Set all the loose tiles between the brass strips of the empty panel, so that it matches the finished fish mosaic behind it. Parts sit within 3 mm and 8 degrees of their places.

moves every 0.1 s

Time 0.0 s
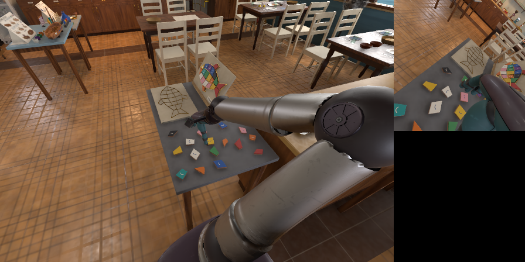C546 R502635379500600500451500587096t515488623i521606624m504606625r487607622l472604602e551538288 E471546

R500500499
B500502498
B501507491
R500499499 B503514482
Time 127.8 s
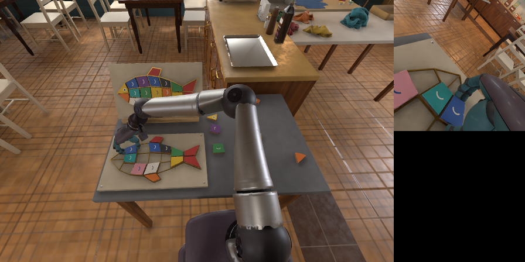C552 R425667356499600501405500467050t515514624i524578625m507579625r490542556l478541551e530586344 E497552

R501489499m500503500r500500501l500500501
R506482500t500497500i500503500m500504500r500499504l500500503e508494498
R516477501500501500500i500503500l500499503
R531479504500502500500r500499507l501498505
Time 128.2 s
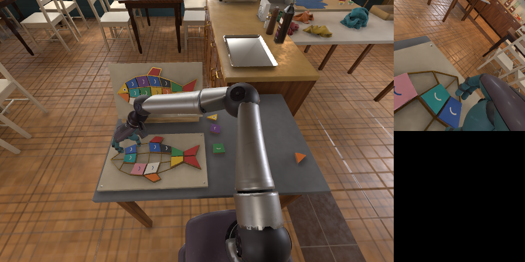C552 R427663356499600501405500467059t515510624i524583625m507584626r490541560l478541554e533584344 E497552

R547484507500503500500l500499503
R561492508500504500500r500500504l500500503
R570497509500504500500r500500502l500500502
R574499510500504500500e564495486
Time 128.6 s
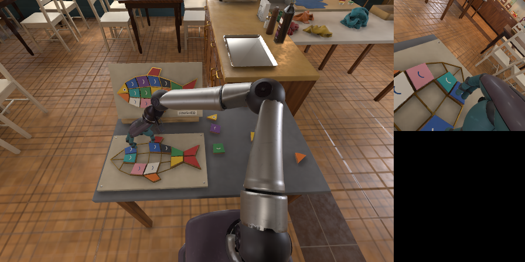C552 R445659359499600501404500471060t515509624i524584625m507585626r490541565l478540558e549578340 E497552

R576499510500504500500
R576499510499505500500l501500501
R576499510499505500500
R576500510499505499500
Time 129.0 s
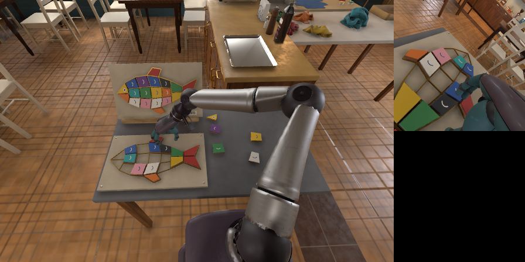C552 R467659362499600501403499476060t515509624i524584625m507585626r490540566l479540559e571578333 E497552

R576500510500504499500l500499501
R576500510500504499500
R576499510500504500500e547507467
R576499510499504500500e544509466
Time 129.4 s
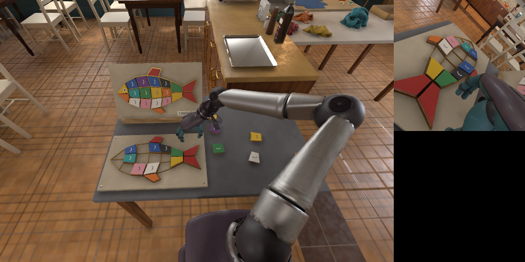C552 R496659366499600501402500482060t515509624i524584625m507585626r490540566l479539560e588578323 E497552

R576499510499504500500e540509466
R576500510499505499500e534508467
R576500510500505499500
R576500511500505499500
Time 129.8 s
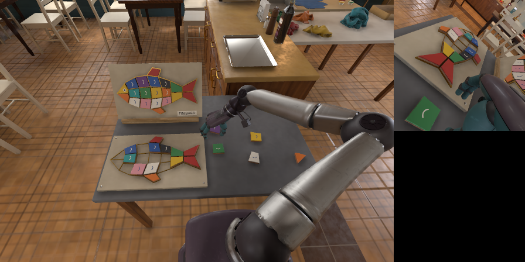C552 R522659370499600501401499487060t515509624i524584625m507585626r490540566l479539560e601581311 E497552

R575499510500504499500
R575499510499504499500
R575500510500504499500
R573504510500505500500e515514483
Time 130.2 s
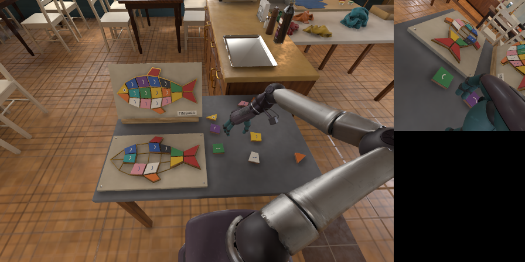C552 R548659374500600500400500492060t515509624i524584625m507585626r490540566l479539560e608584302 E497552

R568510509500504500500e513517488
R556516507499503500500e511521494
R542518505500502499500
R525515503
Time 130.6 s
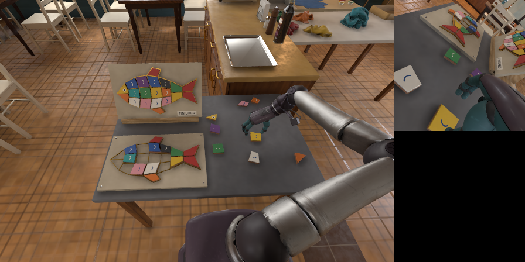C552 R569664377499600500400499497060t515509624i524584625m507585626r490540566l479539560e612590298 E497552

R512509501500501499500
hold
hold
hold
R499502498500501499500
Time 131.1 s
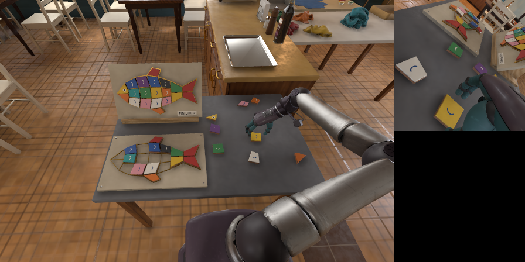C552 R572666378500600500400500497060t515509624i524584625m507585626r490540566l479539560e613592298 E497552

R498505498
R498510497
R498512498t500505500i500495500m500495500
R499511499
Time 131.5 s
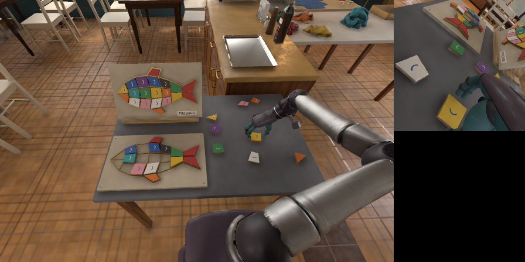C552 R572669377501600500400501498058t515510624i524583625m507584626r490540566l479539560e613592298 E497552

R499508499t500505500i500495500m500495500
Rt500504500i500495500m500495500
Rt500504500i500495500m500494500
Rt500499500i500501500m500494500
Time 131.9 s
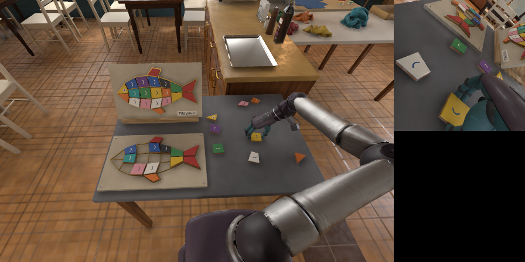C552 R571671377500600500400500498048t515514624i524578625m507577626r490540566l479539560e613593299 E497552

Ri500501500m500498500
Rt501505500i500497500m500498499l500500499
R500498499t501512499i499494500m499497499r500500497l501500498
R500493499t501515498i499493499m499494498l501500497
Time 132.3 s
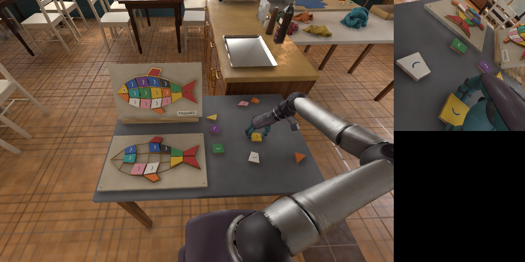C552 R572671377501600500400501498047t515515625i524577626m507575626r490540565l479539559e613593299 E497552

R498486499r500500497
R489479497t501514498i500492499m500493498r500500497l501500497
R478476494
R462475489500499500500t500514498r500500497l500500498
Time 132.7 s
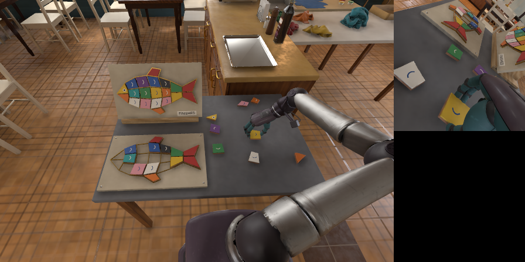C552 R569665377500600500400500498045t515516624i524577625m506575625r491540561l480539555e612590298 E497552

R448476486500498500500r500500497l500500498e493480499
R435482483500497500500e491482504
R429491481500497500500t501514498r499501498l500501498
R426497480500497500500
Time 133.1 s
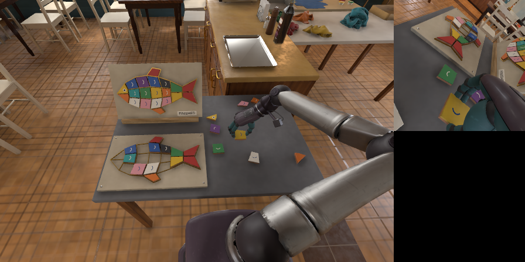C552 R546659371501600500400501495045t514516624i524577625m506575625r490541558l479540553e609583299 E497552

R426499479500497500500
R426499479500497501500r500501499l500501499
R426499479500497501500
R426500480501497501500
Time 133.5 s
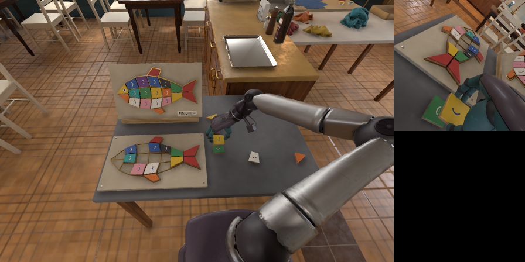C552 R521659364501600500400501491045t514516624i524577625m506575625r490542557l478541552e602578306 E497552

R426499480501497500500t502514498r500501499l500501499e470490531
R426499480501497500500e466491532
R426499479500497501500e461491533
R426499479500497501500e455489533
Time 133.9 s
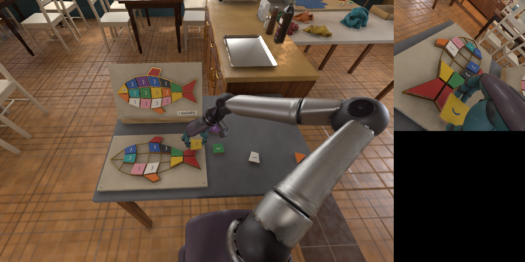C552 R495659357501600500401501488045t515516624i524577625m506575625r490542556l478542551e591573317 E497552

R426499480500497501500e451489533
R426499480e447490531
R427500480500497501500
R432500481
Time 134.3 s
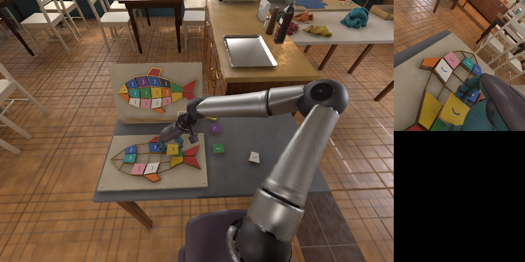C552 R470659351501600500401501484045t515516624i524577625m506575625r490542556l478542551e573570328 E497552

R439501483501497500500
R453507486501498500500
R467511490
R483510494
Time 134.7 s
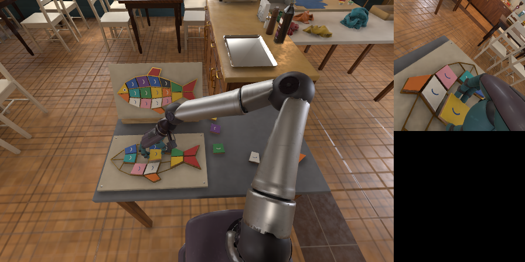C552 R455661346501600500402501482045t515516624i524577625m506575625r490542556l478542551e557569334 E497552

R493505497
R499501499500500501500
hold
hold
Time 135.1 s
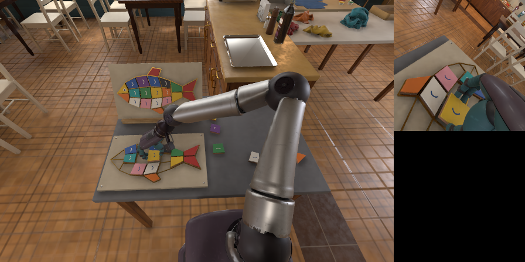C552 R453663346501600500402501482045t515516624i524577625m506575625r490542556l478542551e555570335 E497552

R501503500499501501500
R501507500499502501500
R501510500499502501500
R501509500t501511499i499494499m500495499r500501500
